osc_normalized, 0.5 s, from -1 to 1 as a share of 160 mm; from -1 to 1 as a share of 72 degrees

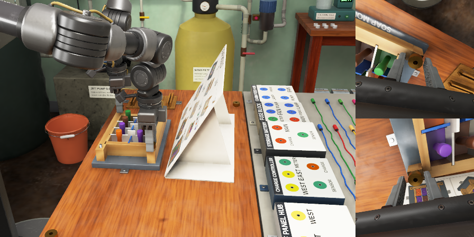R 536 -172 77, -1 0 -100, 12 99 0, 37. L 416 83 76, 0 -1 -100, -10 99 -1, 37. Base. Camera 604 -1092 624, 1 89 -45, 100 -2 -2

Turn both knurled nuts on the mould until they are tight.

[0.004, -0.001, -0.003, 0.000, 0.000, 0.610, 0.33, 0.000, 0.002, 0.003, 0.001, 0.001, 0.612, 0.33, 0.000, 0.000, 0.000]
